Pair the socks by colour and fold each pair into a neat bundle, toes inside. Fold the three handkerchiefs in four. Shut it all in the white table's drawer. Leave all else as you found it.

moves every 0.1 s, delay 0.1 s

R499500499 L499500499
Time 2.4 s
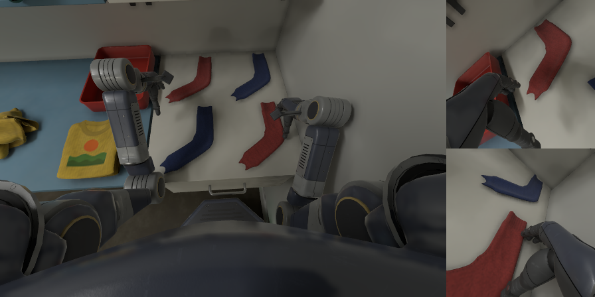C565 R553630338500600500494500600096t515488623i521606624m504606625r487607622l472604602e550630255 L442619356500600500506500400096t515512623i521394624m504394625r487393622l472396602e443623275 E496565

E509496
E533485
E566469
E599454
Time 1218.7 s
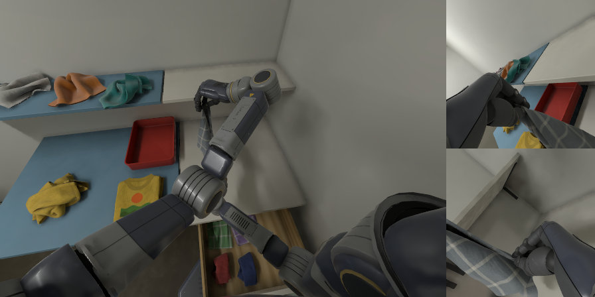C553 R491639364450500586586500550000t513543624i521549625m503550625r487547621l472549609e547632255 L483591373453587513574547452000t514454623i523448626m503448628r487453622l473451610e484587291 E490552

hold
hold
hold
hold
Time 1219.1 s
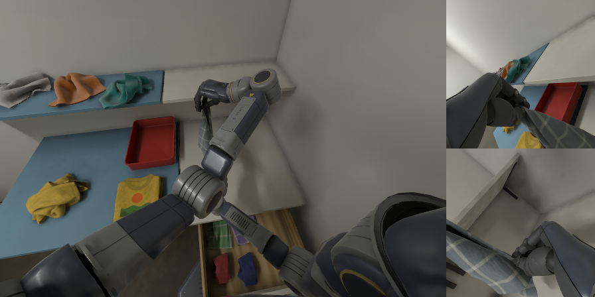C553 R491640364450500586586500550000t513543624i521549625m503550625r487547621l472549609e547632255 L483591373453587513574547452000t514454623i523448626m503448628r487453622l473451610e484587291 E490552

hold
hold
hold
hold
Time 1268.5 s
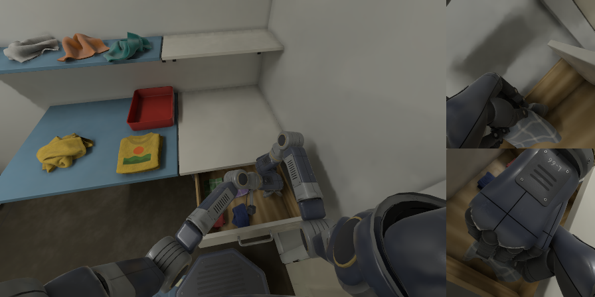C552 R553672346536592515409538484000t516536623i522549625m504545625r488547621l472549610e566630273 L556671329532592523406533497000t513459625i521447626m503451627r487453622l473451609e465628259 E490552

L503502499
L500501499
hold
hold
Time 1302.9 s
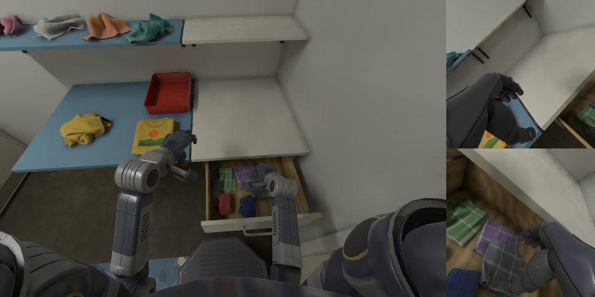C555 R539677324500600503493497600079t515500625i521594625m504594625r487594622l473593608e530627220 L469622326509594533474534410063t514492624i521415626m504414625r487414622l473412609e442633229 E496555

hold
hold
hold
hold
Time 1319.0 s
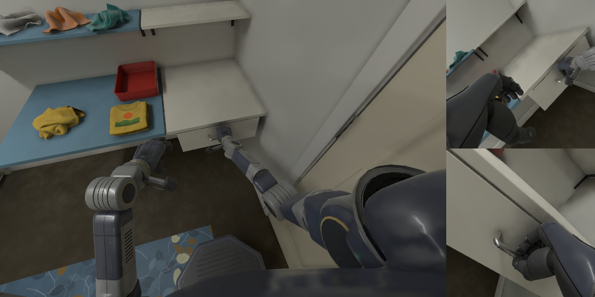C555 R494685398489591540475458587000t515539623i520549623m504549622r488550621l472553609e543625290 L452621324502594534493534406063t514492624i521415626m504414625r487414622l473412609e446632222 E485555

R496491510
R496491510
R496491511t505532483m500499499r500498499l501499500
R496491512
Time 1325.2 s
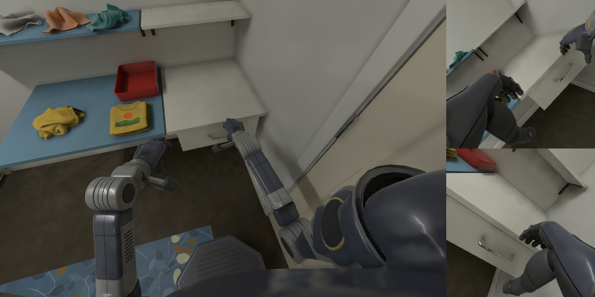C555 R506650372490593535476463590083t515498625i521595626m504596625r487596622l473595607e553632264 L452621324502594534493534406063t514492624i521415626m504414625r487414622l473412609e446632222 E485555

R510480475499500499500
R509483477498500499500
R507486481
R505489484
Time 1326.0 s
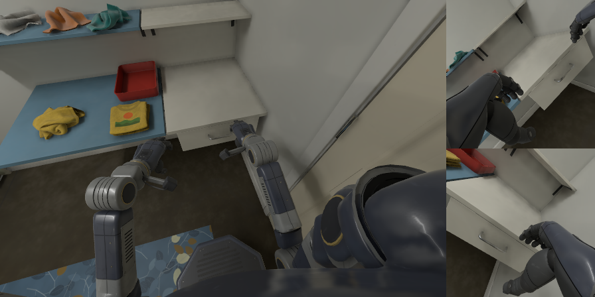C555 R513638358491594533475465591083t515498625i521595626m504596625r487596622l473595607e548632251 L452621324502594534493534406063t514492624i521415626m504414625r487414622l473412609e446632223 E485555

hold
hold
hold
hold
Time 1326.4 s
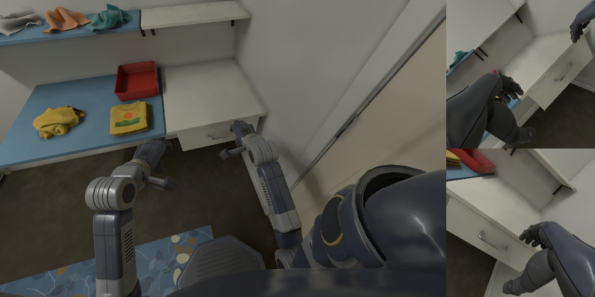C555 R513638358491594533475466591083t515498625i521595626m504596625r487596622l473595607e548632251 L452621324502594534493534406063t514492624i521415626m504414625r487414622l473412609e446632223 E485555

hold
hold
hold
hold
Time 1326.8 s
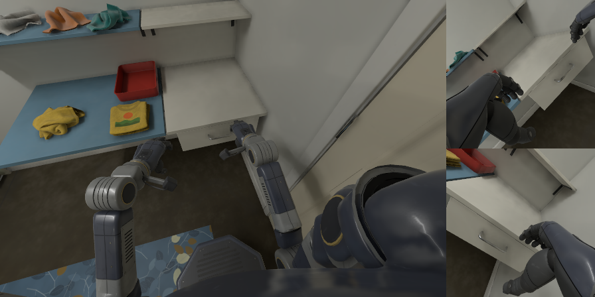C555 R513638358491594533475466591083t515498625i521595626m504596625r487596622l473595607e548632251 L452621324502594534493534406063t514492624i521415626m504414625r487414622l473412609e446632222 E485555

done
